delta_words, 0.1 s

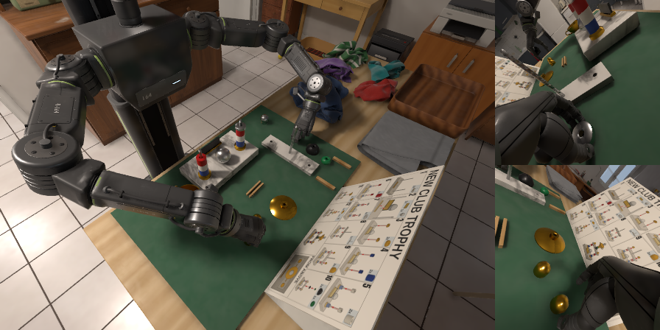R 23 596 223, 0 100 0, 100 0 6, 34, tips 13 7 105, 13 71 106, 5 37 62, -8 33 55, -18 33 50. L 213 636 633, 0 100 0, 45 0 89, 29, tips 13 -16 105, 20 -57 105, 5 -57 105, -8 -34 50, -17 -34 46. Base. Camera 657, 2 79 61, 100 -3 0

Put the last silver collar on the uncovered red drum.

R right 0 open 1t500499500i500500500m500501500r500500500l500500500 L left 1 up 12 near 1 close 15t501487498i499505499m500506498r500500499l500500499 B500500500
